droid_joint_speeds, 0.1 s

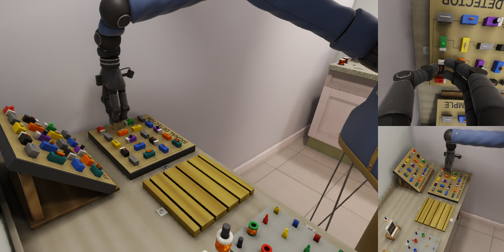R joints 113 13 -129 67 -67 33 7, 968 -113 855, 0 1 -100, -73 69 1, 9, tips 0 -16 175, 15 16 177, -15 15 178. Torso joints 524. Base. Camera 666 664 1261, 4 -88 -47, -99 -8 7

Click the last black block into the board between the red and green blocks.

[-0.01, 0.01, 0.00, 0.09, 0.04, -0.14, 0.04, 1.00, 0.000, 0.000, 0.000, 0.000, 0.000, 0.000, 0.000, 0.000, 0.000, 0.000, 0.000, 0.000, 0.00]
